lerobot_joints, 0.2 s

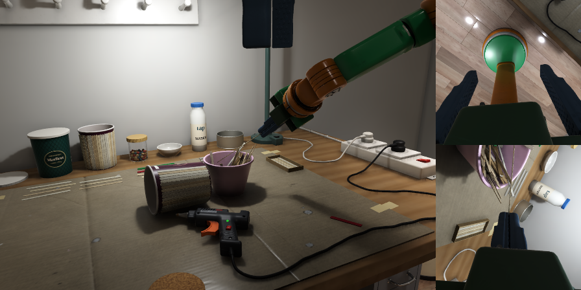R joints 33 98 -62 111 19 -49 -8, 385 -508 907, 60 -57 -57, 61 -14 78, 0. L joints 141 -7 -97 68 -39 98 -105, 273 -56 1101, 0 0 -100, 0 -100 0, 80. Torso joints 764. Camera 216 207 1089, 36 -89 -28, -93 -36 -3
{"right_j1.pos": 32.7, "right_j2.pos": 98.4, "right_j3.pos": -61.7, "right_j4.pos": 110.5, "right_j5.pos": 18.7, "right_j6.pos": -49.4, "right_j7.pos": -7.6, "right_grip.pos": 0, "left_j1.pos": 140.6, "left_j2.pos": -6.8, "left_j3.pos": -96.8, "left_j4.pos": 68.0, "left_j5.pos": -38.6, "left_j6.pos": 97.7, "left_j7.pos": -104.7, "left_grip.pos": 100, "t1.pos": 763.9}

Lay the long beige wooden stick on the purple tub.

{"right_j1.pos": 39.5, "right_j2.pos": 105.1, "right_j3.pos": -61.8, "right_j4.pos": 112.0, "right_j5.pos": 33.1, "right_j6.pos": -42.6, "right_j7.pos": -16.4, "right_grip.pos": 0, "left_j1.pos": 140.6, "left_j2.pos": -6.9, "left_j3.pos": -96.8, "left_j4.pos": 67.7, "left_j5.pos": -38.6, "left_j6.pos": 97.8, "left_j7.pos": -104.8, "left_grip.pos": 100, "t1.pos": 763.5}
